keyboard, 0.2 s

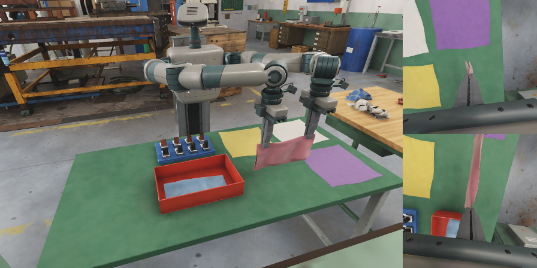R 222 454 687, 0 100 0, 28 0 -96, 2. L 404 453 741, 0 100 0, 28 0 -96, 2. Base. Camera 653, -1 51 86, 100 3 0

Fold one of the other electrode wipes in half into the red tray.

R> r14 x1 L> r14 s1 x1
